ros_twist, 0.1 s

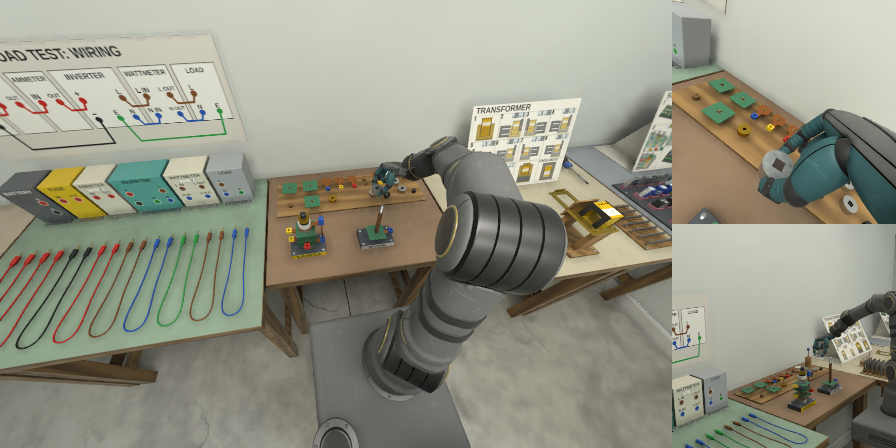R 471 -58 158, -4 38 -92, 99 13 0, 15, tips 13 21 104, 13 59 105, 5 38 52. Base. Head -10 52. Camera 13 145 614, 61 -11 -79, -17 -99 0

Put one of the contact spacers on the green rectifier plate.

twist: {linear: {x: -0.128, y: 0.013, z: 0.033}, angular: {x: 0.00, y: 0.00, z: -0.05}}
gripper: {position: 0.000}
thumb: {thumb_x: 0.000, thumb_y: 0.000, thumb_z: 0.000}
index: {index_x: 0.000, index_y: 0.000, index_z: 0.000}
middle: {middle_x: 0.000, middle_y: 0.000, middle_z: 0.000}
cmd_vel: {linear: {x: 0.000, y: 0.000}, angular: {z: 0.00}}
head: {pan: 0.00, tilt: 0.00}
